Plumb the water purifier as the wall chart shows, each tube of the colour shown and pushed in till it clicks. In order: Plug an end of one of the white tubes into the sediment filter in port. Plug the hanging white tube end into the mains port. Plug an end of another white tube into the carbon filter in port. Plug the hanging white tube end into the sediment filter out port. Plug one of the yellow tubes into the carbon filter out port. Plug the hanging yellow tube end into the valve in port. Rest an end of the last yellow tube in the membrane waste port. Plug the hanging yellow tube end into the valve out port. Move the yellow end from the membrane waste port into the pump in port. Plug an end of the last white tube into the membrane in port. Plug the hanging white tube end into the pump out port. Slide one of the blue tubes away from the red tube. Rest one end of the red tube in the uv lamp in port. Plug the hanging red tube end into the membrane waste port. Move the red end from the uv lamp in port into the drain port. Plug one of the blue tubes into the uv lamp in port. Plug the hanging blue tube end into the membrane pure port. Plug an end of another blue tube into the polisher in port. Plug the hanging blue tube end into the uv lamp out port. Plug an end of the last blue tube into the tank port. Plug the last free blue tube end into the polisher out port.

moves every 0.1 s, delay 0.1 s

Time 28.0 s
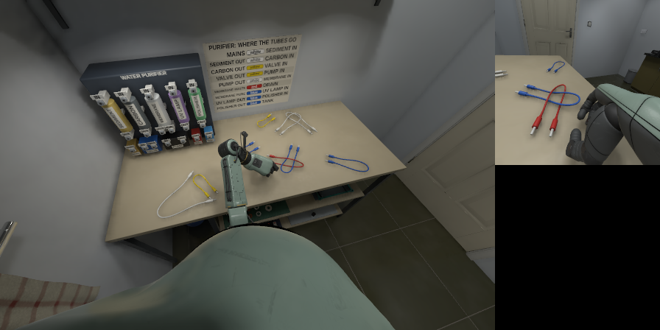C553 R534674379527588538585496448011t522535629i523578630m508552589r487549580e500653289 E509554

R557499483500513500500
R556500480500512499500
R555500477500512499500
R553499474499513500500
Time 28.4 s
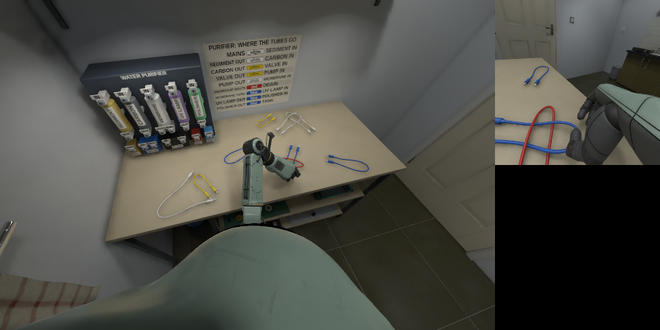C553 R557674372533589533576497435011t522535629i523578630m508552589r487549580e507653288 E509554

R552499471499513500500
R551500468500513500500
R548501465500512500500
R546501463500512500500
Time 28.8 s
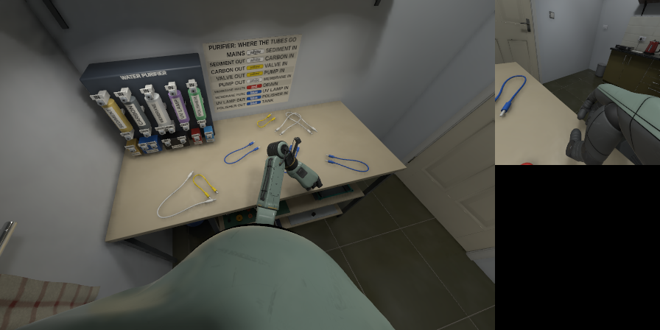C553 R580674359537589526562497421011t522535629i523578630m508552589r487549580e515653287 E509554

R544502460500513499500
R542502458499513499500
R540502455499513500500
R537502453500513500500
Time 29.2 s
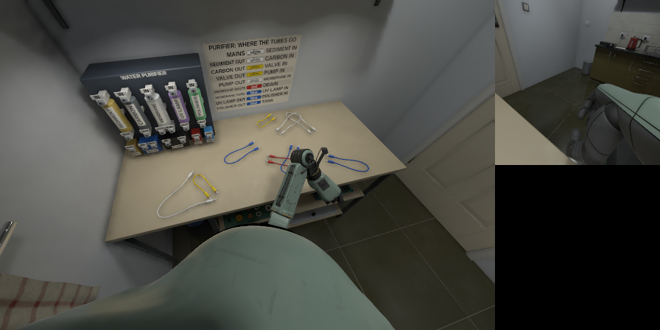C553 R602675338542589517544497410011t522535629i523578630m508552589r487549580e524654281 E509554

R534502451500513500500
R532502450499513499500
R529501449499513499500
R527500447499513499500
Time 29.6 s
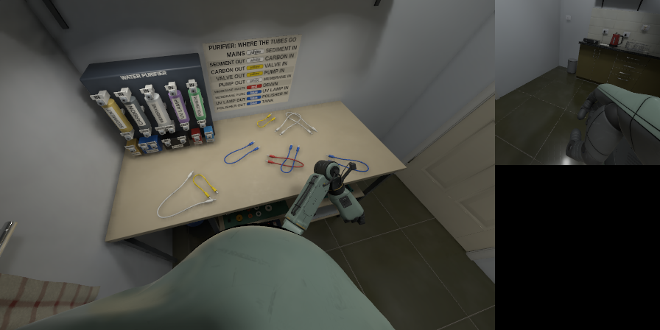C553 R616676318544589510528498404011t522535629i523578630m508552589r487549580e528655277 E509554

R525500445500513499500
R522500444500513500500
R519499443499513500500
R517498443499512499500
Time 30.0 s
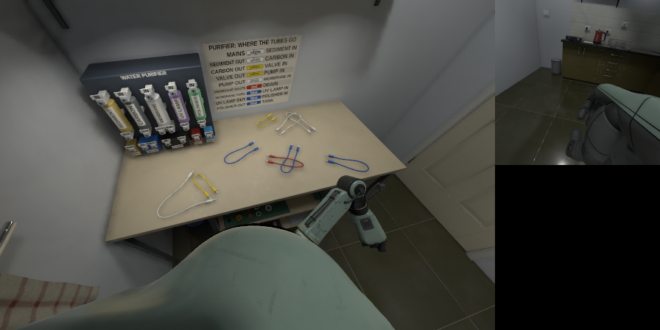C553 R627676294545589502508498400011t522535629i523578630m508552589r487549580e533655270 E509554

R516497443500512499500
R514497442500513499500
R512497441499513498500
R510496441499512498500
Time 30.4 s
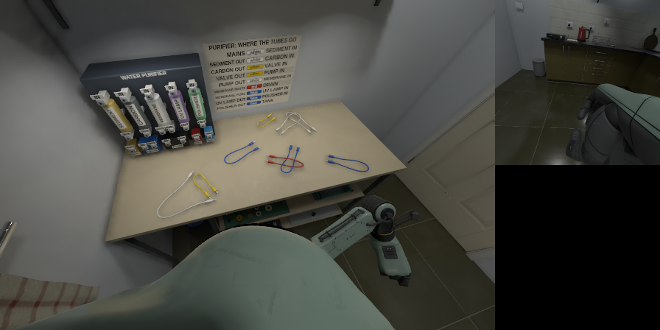C553 R634675268545589494490499401011t522535629i523578630m508552589r487549580e537656264 E509554

R509495441499512499500
R509495442500512499500
R508495443500512498500
R506496447499511498500
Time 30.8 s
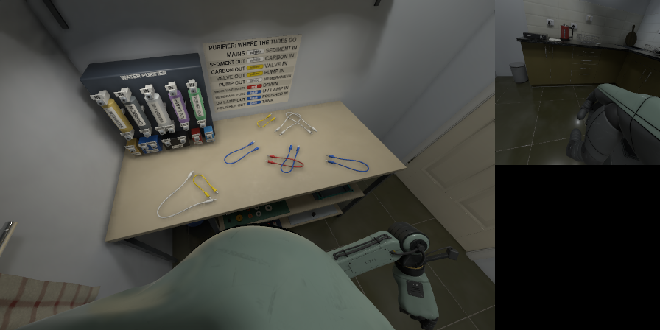C553 R638674241544588486471499404011t522535629i523578630m508552589r487549580e541655257 E509554

R504496460499508499500
R502497474499505499500
R501498488499503499500
hold
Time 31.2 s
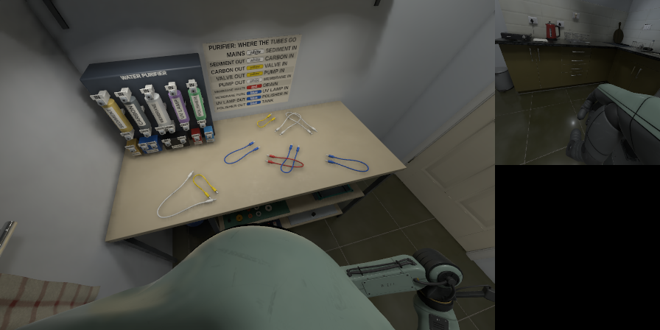C553 R640672222544588480460500408011t522535629i523578630m508552589r487549580e544654252 E509554

hold
hold
hold
B500500506
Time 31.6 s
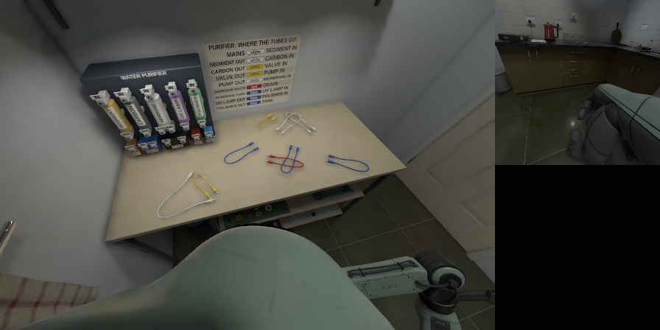C553 R640672221544587479459499409011t522535629i523578630m508552589r487549580e544654252 E509554

B499500516
B498500527
B497500536
R500500501 B497500545
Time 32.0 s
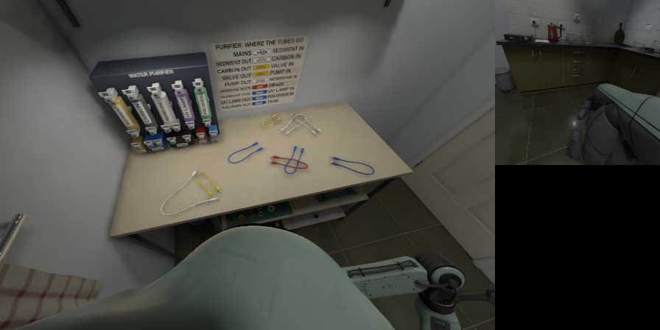C553 R640672221544587479459499409011t522535629i523578630m508552589r487549580e544654252 E509554

B497500552
B496500557
B496500560
R499500500 B496500562
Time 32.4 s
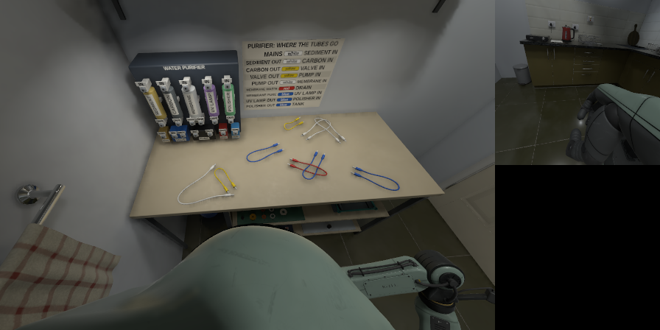C553 R640672222544587479459499409011t522535629i523578630m508552589r487549580e544654253 E509554

B496500561
B496500558
B497500553
B497500546
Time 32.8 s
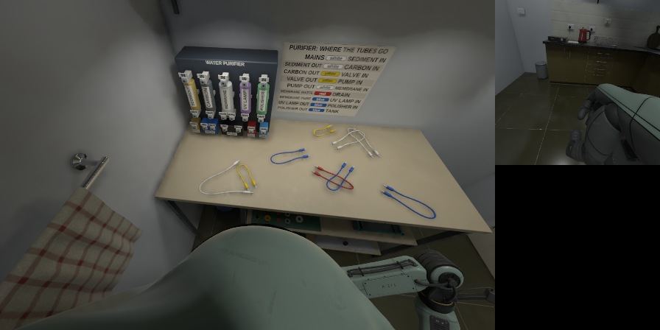C553 R640672222544587479459499409011t522535629i523578630m508552589r487549580e544654252 E509554

B497500537
R500500499 B498500528
B499500517
R500500499 B500500507
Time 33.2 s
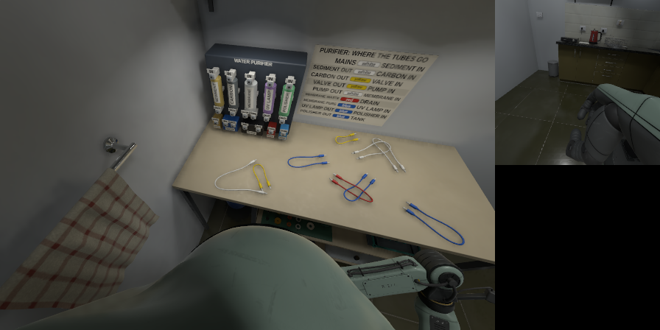C553 R640672222544587479459499409011t522535629i523578630m508552589r487549580e544654252 E509554

B500500503
B501500506
B502500512
B503500518
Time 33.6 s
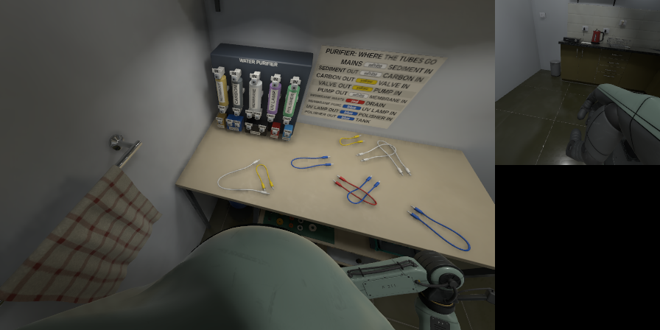C553 R640672221544587479459499409011t522535629i523578630m508552589r487549580e544654252 E509554

B503500523
B503500527
B504500532
B505500536
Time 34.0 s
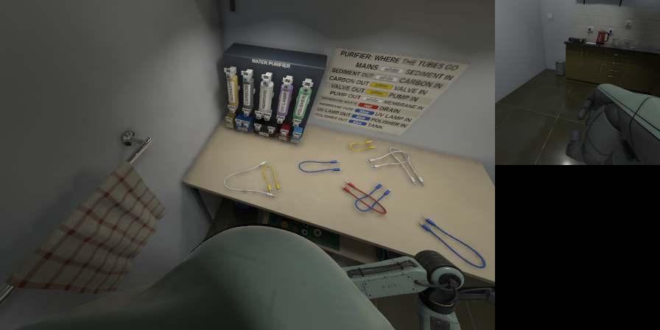C553 R640672221544587479459499409011t522535629i523578630m508552589r487549580e544654252 E509554

R500500501 B506500541
B507500545
R500499501 B507500548
B507500551
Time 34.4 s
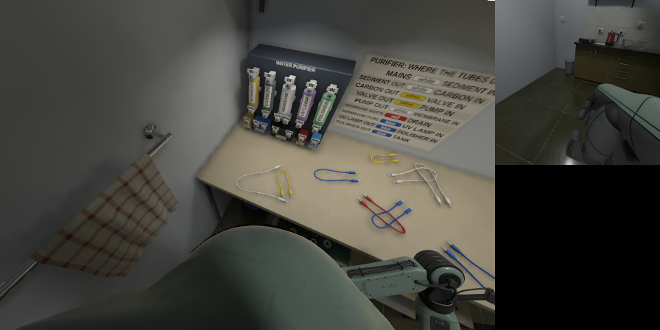C553 R640672221544587479459499409011t522535629i523578630m508552589r487549580e544654252 E509554

B508500555
B508500559
R500500501 B509500561
B509501563
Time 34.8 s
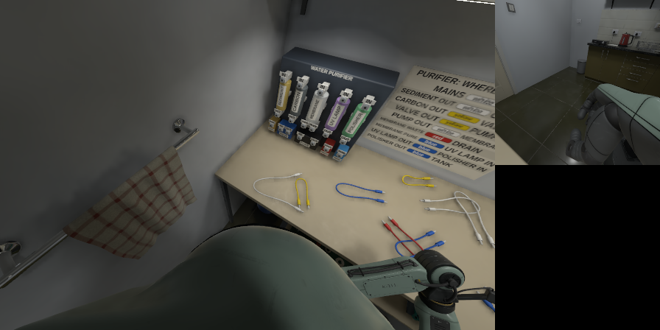C553 R640672222544587479459499409011t522535629i523578630m508552589r487549580e544654252 E509554

B509501566
B509501567
B510501567
B510501568
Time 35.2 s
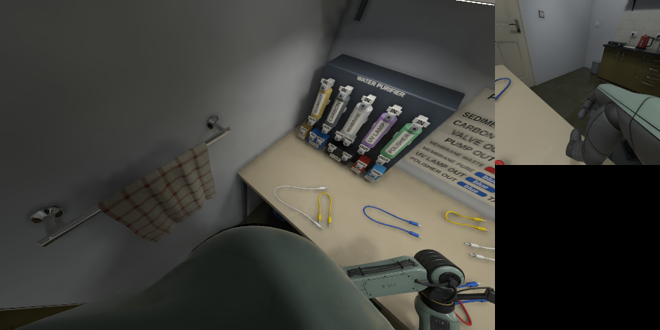C553 R640672222544587479459499409011t522535629i523578630m508552589r487549580e544654252 E509554

B510501569
B510501569
B510501569
B510501568
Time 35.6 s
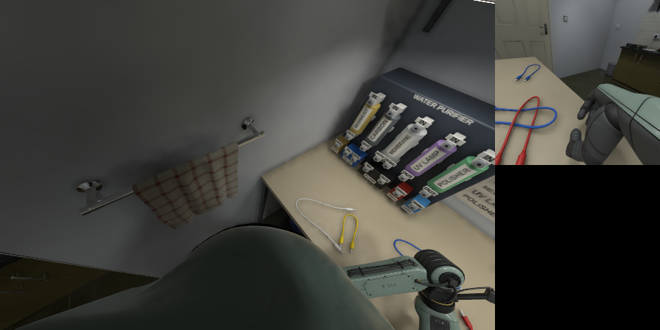C553 R640672222544587479459499409011t522535629i523578630m508552589r487549580e544654254 E509554

B509501567
B509501566
B509501564
B509501561
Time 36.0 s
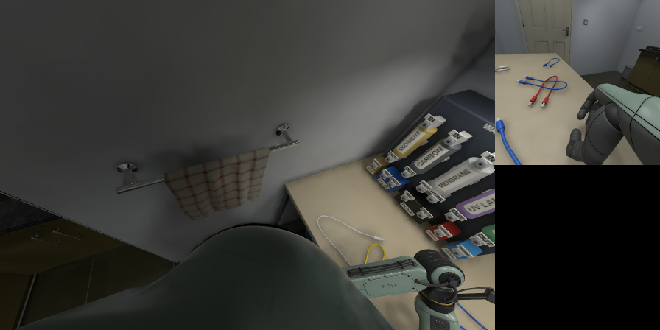C553 R640672222544587479459499409011t522535629i523578630m508552589r487549580e544654252 E509554

B508501559
B508501557
B508501554
B507501550
